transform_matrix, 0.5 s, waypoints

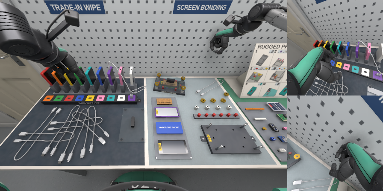R 683 -389 217, 1 1 -100, 99 13 1, 9, tips 18 30 107, 18 64 108, 7 43 75, -10 40 66, -21 39 59. L 448 239 243, 18 -22 -96, -77 -64 1, 26, tips 15 -19 124, 15 -75 125, 6 -43 74, -10 -41 66, -21 -39 59. Base. Head 0 43. Camera 119 0 488, 67 0 -74, 0 -100 0
right matrix: -0.127 0.992 0.012 0.683 0.992 0.127 0.008 -0.389 0.006 0.013 -1.000 0.217; gripper: 0.009; thumb: 0.018 0.030 0.107; index: 0.018 0.064 0.108; middle: 0.007 0.043 0.075; ring: -0.010 0.040 0.066; little: -0.021 0.039 0.059
left matrix: 0.616 -0.767 0.177 0.448 -0.735 -0.641 -0.222 0.239 0.284 0.007 -0.959 0.243; gripper: 0.026; thumb: 0.015 -0.019 0.124; index: 0.015 -0.075 0.125; middle: 0.006 -0.043 0.074; ring: -0.010 -0.041 0.066; little: -0.021 -0.039 0.059
base: 0.000 0.000 0.000
head: -0.001 0.756

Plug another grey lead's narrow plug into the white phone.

right matrix: -0.127 0.992 0.012 0.682 0.992 0.126 0.011 -0.389 0.009 0.014 -1.000 0.217; thumb: 0.018 0.029 0.107
left matrix: 0.616 -0.767 0.178 0.447 -0.735 -0.641 -0.220 0.239 0.283 0.005 -0.959 0.244; gripper: 0.025; middle: 0.006 -0.043 0.075
base: -0.006 -0.088 0.002
